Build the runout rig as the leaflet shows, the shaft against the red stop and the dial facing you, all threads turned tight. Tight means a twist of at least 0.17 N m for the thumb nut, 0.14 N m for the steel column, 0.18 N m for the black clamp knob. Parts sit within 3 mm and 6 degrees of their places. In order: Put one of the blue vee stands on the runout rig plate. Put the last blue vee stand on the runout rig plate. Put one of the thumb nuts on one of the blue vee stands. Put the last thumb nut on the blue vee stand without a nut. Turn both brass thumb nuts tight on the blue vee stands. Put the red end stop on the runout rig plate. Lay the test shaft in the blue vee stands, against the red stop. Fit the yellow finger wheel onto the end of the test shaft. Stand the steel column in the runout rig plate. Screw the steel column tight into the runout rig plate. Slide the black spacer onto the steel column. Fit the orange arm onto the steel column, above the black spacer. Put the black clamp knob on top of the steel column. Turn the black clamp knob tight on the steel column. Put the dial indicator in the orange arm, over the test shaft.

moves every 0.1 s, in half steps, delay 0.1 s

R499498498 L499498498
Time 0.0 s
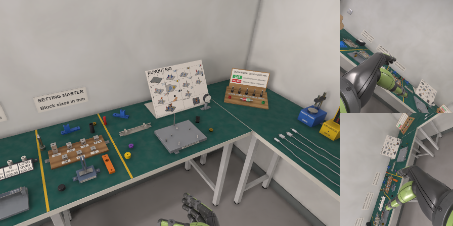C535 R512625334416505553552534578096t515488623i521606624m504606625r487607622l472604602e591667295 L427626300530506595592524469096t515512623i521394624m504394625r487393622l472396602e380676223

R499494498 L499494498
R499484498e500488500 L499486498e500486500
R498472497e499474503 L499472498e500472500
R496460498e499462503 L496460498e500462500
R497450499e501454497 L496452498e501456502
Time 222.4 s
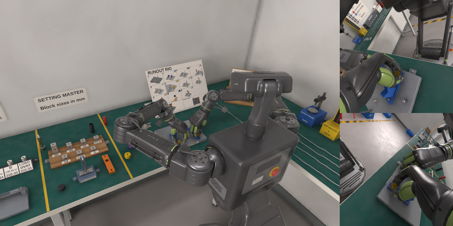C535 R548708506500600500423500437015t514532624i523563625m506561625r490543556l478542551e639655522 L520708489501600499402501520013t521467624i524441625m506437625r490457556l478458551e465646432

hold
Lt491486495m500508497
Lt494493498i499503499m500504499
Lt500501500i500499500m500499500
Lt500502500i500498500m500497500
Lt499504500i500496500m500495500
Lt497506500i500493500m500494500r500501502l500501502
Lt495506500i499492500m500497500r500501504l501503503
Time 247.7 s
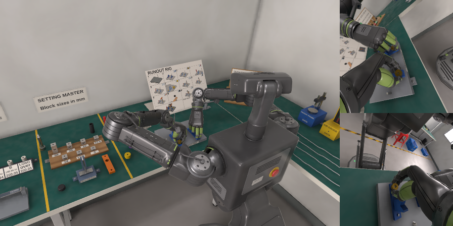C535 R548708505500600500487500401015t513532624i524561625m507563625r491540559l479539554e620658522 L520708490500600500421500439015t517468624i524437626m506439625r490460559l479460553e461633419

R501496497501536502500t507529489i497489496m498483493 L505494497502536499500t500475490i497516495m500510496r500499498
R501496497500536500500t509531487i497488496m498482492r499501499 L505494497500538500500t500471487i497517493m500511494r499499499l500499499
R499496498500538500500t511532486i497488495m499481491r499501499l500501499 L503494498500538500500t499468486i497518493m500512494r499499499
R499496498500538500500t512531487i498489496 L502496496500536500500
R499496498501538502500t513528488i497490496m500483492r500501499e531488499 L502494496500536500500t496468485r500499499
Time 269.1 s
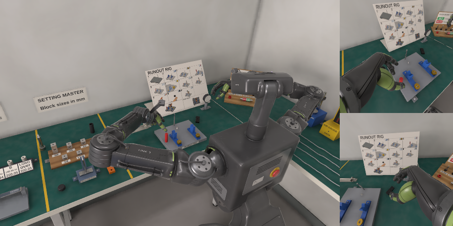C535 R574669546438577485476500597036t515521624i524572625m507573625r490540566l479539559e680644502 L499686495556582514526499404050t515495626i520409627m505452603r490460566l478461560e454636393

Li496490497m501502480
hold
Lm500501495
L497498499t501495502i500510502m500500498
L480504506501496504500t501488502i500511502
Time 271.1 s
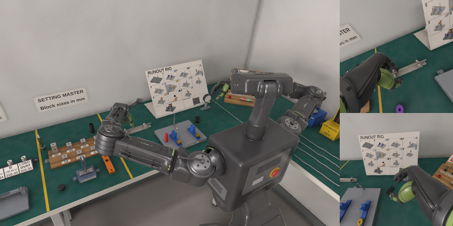C535 R573669545438577485476500597036t515521624i524572625m507573625r490540566l479539559e680645502 L454698511529594518551500414013t516474624i516437625m506456573r490460566l479461559e456637407

hold
hold
hold
hold
L503508515
L507518532
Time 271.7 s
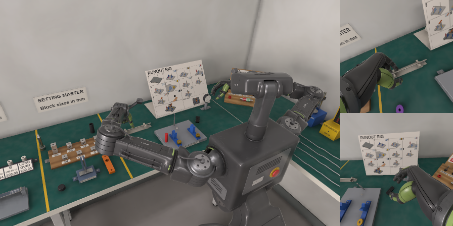C535 R573669545438577485476500597036t515521624i524572625m507573625r490540566l479539559e680645502 L454698511529594518551501414014t515474625i515433625m506456574r490460567l479461560e456637407

L512532547
L513540552500502500500e517520558
L510542537e514520543
L507538514e508518526
L504530502
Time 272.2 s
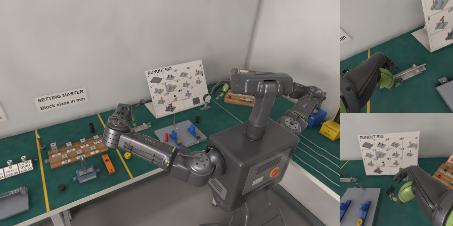C535 R573669546438577485476500597036t515521624i524572625m507573625r490540566l479539559e680645502 L456707523529594517550500413014t515474625i515433625m506456574r490460567l479461560e459642420

L504522499
L504512499
L502506499
hold
hold
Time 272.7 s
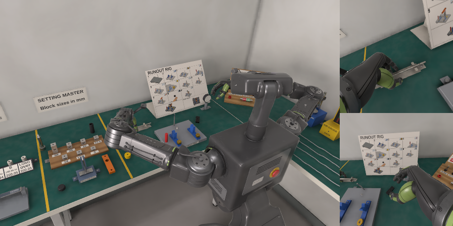C535 R574669546438577485476500597036t515521624i524572625m507573625r490540566l479539559e680645502 L457713523529594517550500413014t515474625i515433625m506456574r490460567l479461560e460644422

L501498497
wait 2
Lt500493500i500505500
L499498498
Li500505500
Lt500494500i500505500
L502498499t500495500i500505500
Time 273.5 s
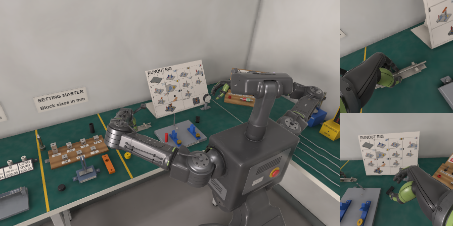C535 R573669546438577485476500597036t515521624i524572625m507573625r490540566l479539559e680645502 L457713523529594517550500413006t515468625i515438625m506456574r490460567l479461560e460644422

Lt500495500i501505500
Lt500494500i501505500
Lt500494500i501505500
Lt500498499i500502499
Lt501493497i501507497m500500499r500500498l500500499
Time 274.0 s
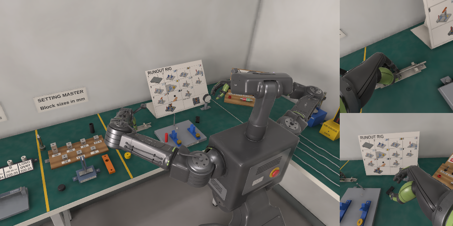C535 R573669546438577485476500597036t515521624i524572625m507573625r490540566l479539559e680645502 L457713524529594517550500414000t515462625i516443626m506456574r490460567l479461560e460644422

Lt501488495i502512495m500500497r500500497l501500497
Lt502485494i503514494
Li502514495m500500497r500500497
Lt501487495m500500497r500500497l501500497
Lt501489496i501511496m500500497
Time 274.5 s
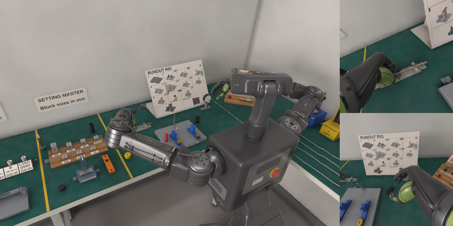C535 R573669546438577485476500597036t515521624i524572625m507573625r490540566l479539559e680645502 L457713524529594517550500414000t515460624i517445625m506456571r490460564l479461557e460644422

Lt500494498i501508497m500500497r500500497
Lt501496499i501506498m500500497r500500497l500500498
Lm500500497l500499498
Lt501494498m500500497r500499498
Ll500499499
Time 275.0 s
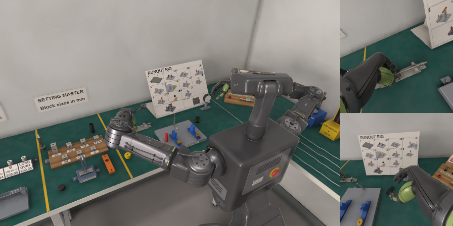C535 R573669546438577485476500597036t515521624i524572625m507573625r490540566l479539559e680645502 L457713524529594517550500414000t515461624i516445625m506456567r491460560l479461554e460644422

hold
Lr499498499l500499500
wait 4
L501496497
L501492497
L503472498
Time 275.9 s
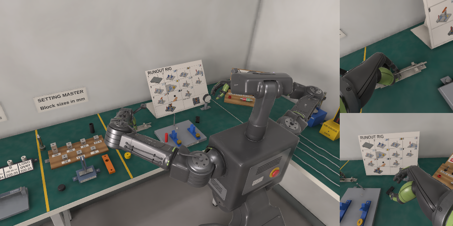C535 R573669546438577485476500597036t515521624i524572625m507573625r490540566l479539559e680645502 L457713524529594517550500413000t515461624i516445625m506456565r490458558l479459553e460644422

L505442497
L516418494e502454489
L533406492
L550406488
L561416483i501507498
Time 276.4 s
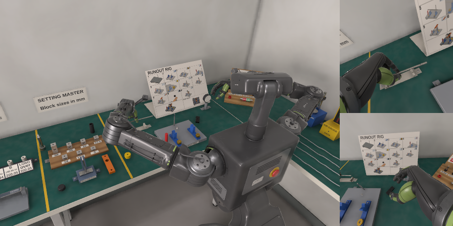C535 R573669545438577485476500597036t515521624i524572625m507573625r490540566l479539559e680644502 L461697523529594518550501414000t515461624i516445625m506456565r490458558l479459553e460635419

L576434481t500493498m500499500l500500499
L591460478500500500500t501491497i502509497m500499499r500500499e516452494
L600482477t501490497i502510496r500499498
L604492476t501489496i502512495m500500498l500499499
L604496476t502488496
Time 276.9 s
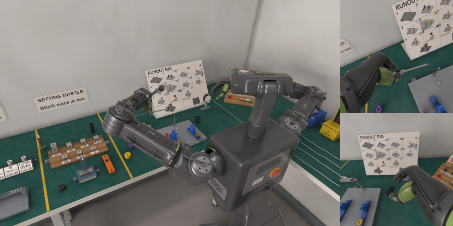C535 R574669545438577485476500597036t515521624i524572625m507573625r490540566l479539559e680645502 L483682518529594518550501414000t515460624i517445625m506455564r490458557l478459552e463622415

L604498476t502486495i502513495m500500499e524470522
L604502476e529470529
L603506475t501492497i501507497
L597522476t501501500i499498500m500501511r500503510l501503508
L588546477t501498499i500501499m500501508r500502507l501503506
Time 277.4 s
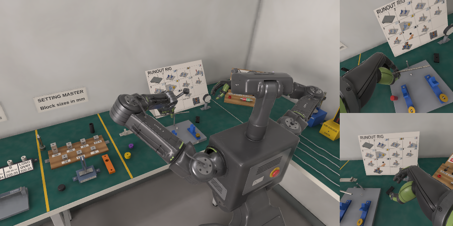C535 R574669546438577485476500597036t515521624i524572625m507573625r490540566l479539559e680645502 L512683512529594518550501414000t514457623i517449624m506455563r490457556l478458551e470615422

L565556483m500500504r500501503l501501503
L535548491m500500497l500499498e513520537
L513536494r500500497
L504524495m500500497r500499497l500499498
L499516496l500499498
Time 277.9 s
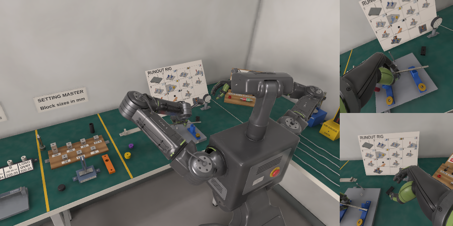C535 R574669546438577485476500597036t515521624i524572625m507573625r490540566l479539559e680644502 L527696509529594518550501414000t514458623i517447624m507456568r490459561l478460555e474619433

L498508497m500499498
hold
L499498498
hold
hold
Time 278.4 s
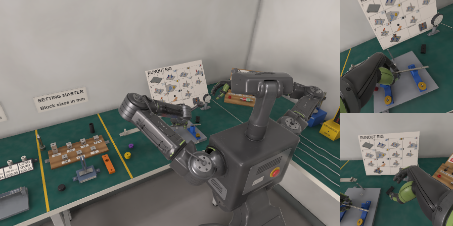C535 R574669546438577485476500597036t515521624i524572625m507573625r490540566l479539559e680644502 L527699509529594517550501414000t514458623i517447624m507455566r490458559l478459553e474621434

hold
hold
L501498497500494500500
L501498497502488499500
L502498496502486499500
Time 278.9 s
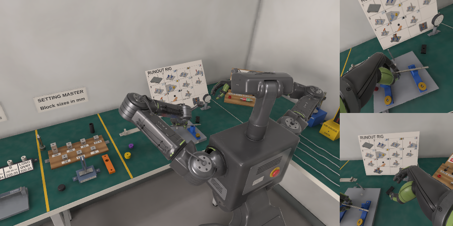C535 R574669546438577485476500597036t515521624i524572625m507573625r490540566l479539559e680644502 L527699509528594518552501415000t514458623i517447624m507455566r490458559l478459553e474621434

L502498496502486499500
L501498497501486497500
L501498497501486497500
L501498497500490500500e511494509
L501498497500494500500e509494506
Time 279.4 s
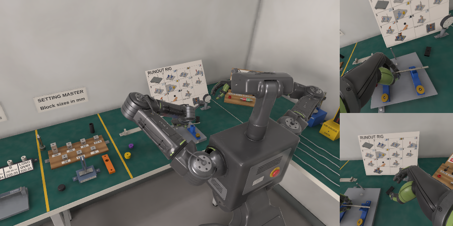C535 R574669546438577485476500597036t515521624i524572625m507573625r490540566l479539559e680644502 L528699509528593523563500422000t514458623i517447624m507455566r490458559l478459553e475622437

Le505498504
hold
hold
hold
L501504494502494499500
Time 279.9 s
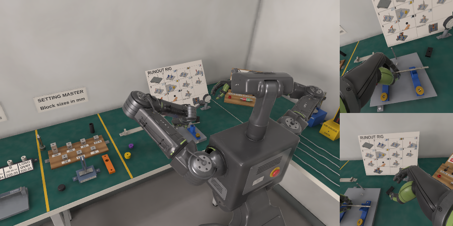C535 R574669546438577485476500597036t515521624i524572625m507573625r490540566l479539559e680644502 L528699509527593523565500424000t514458623i517447624m507455566r490458559l478459553e477621437

L502508492503488498500
L503510493501490497500
L502510496
L501508497
L498506497
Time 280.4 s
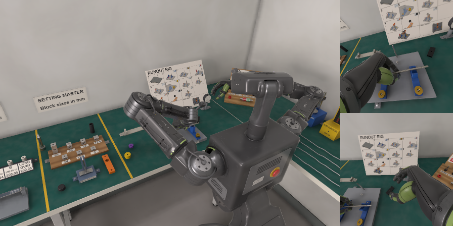C535 R574669546438577485476500597036t515521624i524572625m507573625r490540566l479539559e680644502 L528701509527593525570500428000t514458623i517447624m507455566r490458559l478459553e477623439

L498504497
L498504497
L498502497
L495498496
L494498494
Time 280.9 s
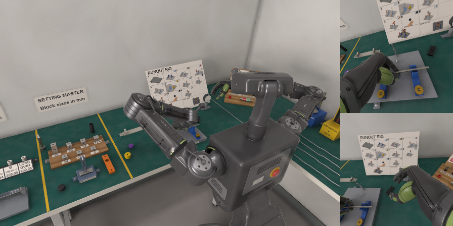C535 R574669546438577485476500597036t515521624i524572625m507573625r490540566l479539559e680644502 L528703508527593525570500428000t514458623i517447624m507455566r490458559l478459553e477624440

L494498494
L497498495
hold
hold
Lt501500500i500501500m500501502r500501501l501501501
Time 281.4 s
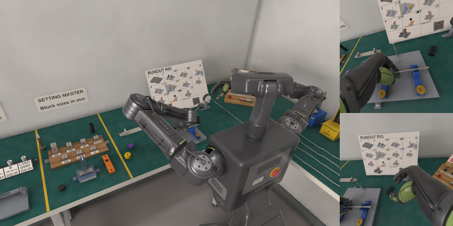C535 R574669546438577485476500597036t515521624i524572625m507573625r490540566l479539559e680644502 L527703508527593525570500428000t514458623i517447624m507455566r490458559l478459553e476624439

Lt501503501i500498501m500499503r500501504l500500502
Lt500510501i498490501m500501506r500501505l501502503
Lt500512501i498489501l501502503
Lm500501504r500501503l501502503
Lt500506500r500500502l500500503
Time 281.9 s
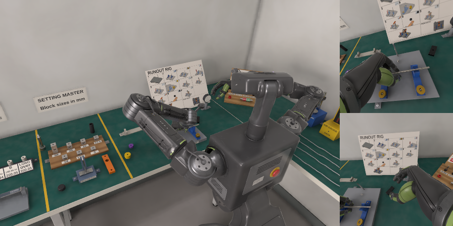C535 R574669546438577485476500597036t515521624i524572625m507573625r490540566l479539559e680644502 L527703508527593525570500428003t515466624i516439625m507456571r490459563l479461556e476624439

Li500498500m500500502r500500502l500500502
hold
Ll500500501
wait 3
L499496498
L499480498
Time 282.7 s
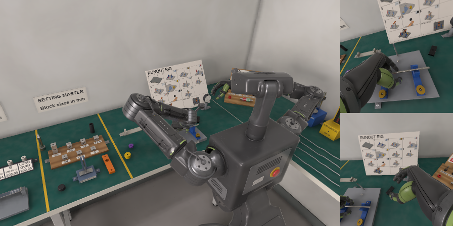C535 R574669546438577485476500597036t515521624i524572625m507573625r490540566l479539559e680644502 L527703508527593525570500428011t515471624i515435625m507456574r490460566l479461560e476624439

L498462497e503472486
L487444492502500499500e496464469
L472434487505500497500e481466450
L446442476508500494500
L421454468509500492500
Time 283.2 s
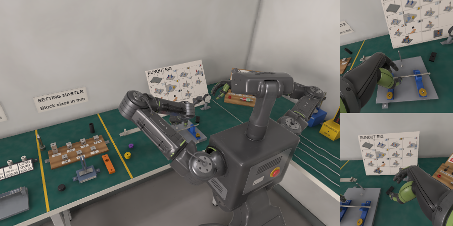C535 R574669546438577485476500597036t515521624i524572625m507573625r490540566l479539559e680644502 L523690506528592528570501428011t515471624i515435625m507456574r490460566l479461560e474617432

L409462464511500491500
L407462465512500489500e450520385
L409462464512498489500e461522384
L412460465511498488500e471530387
L410460466509500489500e474554395
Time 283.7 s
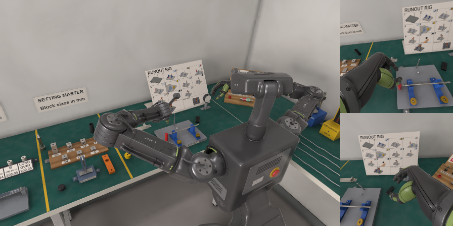C535 R573669545438577485476500597036t515521624i524572625m507573625r490540566l479539559e680644502 L501680498536586537570501429011t515471624i515435625m507456574r490460566l479461560e459621401

L411462468511500491500e482556404
L420468469509500492500
L435472474507500493500
L453478480506500494500
L468484488
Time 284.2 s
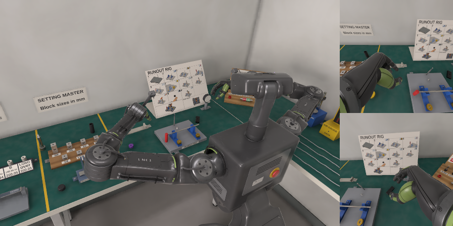C535 R573669545438577485476500597036t515521624i524572625m507573625r490540566l479539559e680645502 L477670490544578545570501429011t515471624i515435625m507456574r490460566l479461560e455633377

L484490494502500499500
L493496497
L498498497
hold
hold
